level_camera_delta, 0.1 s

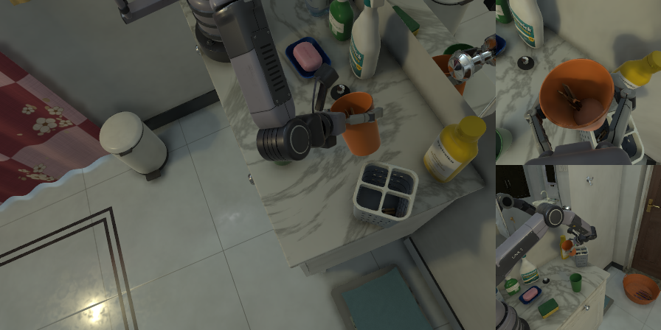R 82 574 317, 61 61 52, 80 -46 -40, 70. Camera 1597, -18 91 37, 98 20 0

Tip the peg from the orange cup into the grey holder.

R511487454472508483489
